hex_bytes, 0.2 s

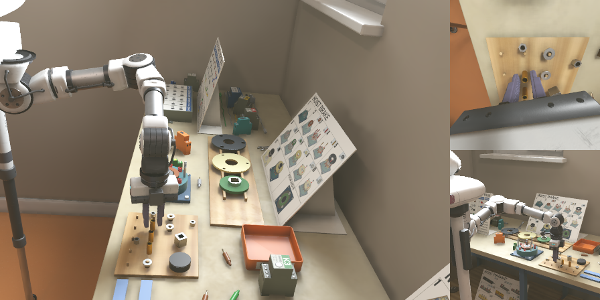R -113 648 842, 0 100 0, 96 0 29, 23. Base. Camera 684, 5 45 89, 99 -11 0

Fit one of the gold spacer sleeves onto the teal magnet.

800800800800800800E9C800800800
